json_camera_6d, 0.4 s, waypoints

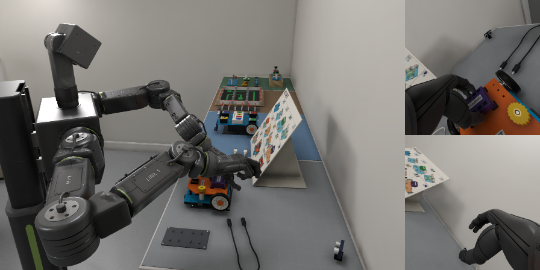R 116 120 882, 55 71 44, 80 -60 -2, 44, tips 13 11 104, 20 68 105, 6 68 105, -8 34 56, -17 33 50. L 55 148 1126, 3 93 38, -99 -3 16, 37, tips 13 -15 104, 22 -65 105, 5 -65 105, -8 -36 47, -18 -35 43. Base. Camera 645, -1 -92 -38
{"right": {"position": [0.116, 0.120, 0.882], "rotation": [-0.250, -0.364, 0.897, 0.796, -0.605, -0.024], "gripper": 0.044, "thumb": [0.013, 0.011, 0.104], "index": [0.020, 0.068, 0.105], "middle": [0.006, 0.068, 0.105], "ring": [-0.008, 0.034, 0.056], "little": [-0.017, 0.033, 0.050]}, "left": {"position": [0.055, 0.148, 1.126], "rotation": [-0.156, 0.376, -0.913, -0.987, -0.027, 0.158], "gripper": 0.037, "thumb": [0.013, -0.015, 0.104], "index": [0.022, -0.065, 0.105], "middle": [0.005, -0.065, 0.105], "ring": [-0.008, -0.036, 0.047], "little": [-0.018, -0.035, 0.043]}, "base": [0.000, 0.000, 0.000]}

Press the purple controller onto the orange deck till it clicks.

{"right": {"position": [0.117, 0.120, 0.883], "rotation": [-0.250, -0.364, 0.897, 0.796, -0.604, -0.023], "gripper": 0.044, "thumb": [0.013, 0.012, 0.105], "index": [0.020, 0.068, 0.105], "middle": [0.006, 0.068, 0.105], "ring": [-0.008, 0.033, 0.055], "little": [-0.017, 0.033, 0.050]}, "left": {"position": [0.055, 0.166, 1.133], "rotation": [-0.157, 0.377, -0.913, -0.987, -0.030, 0.158], "gripper": 0.022, "thumb": [0.019, -0.066, 0.074], "index": [0.018, -0.035, 0.095], "middle": [0.004, -0.037, 0.093], "ring": [-0.009, -0.035, 0.047], "little": [-0.018, -0.034, 0.044]}, "base": [0.000, 0.000, 0.000]}
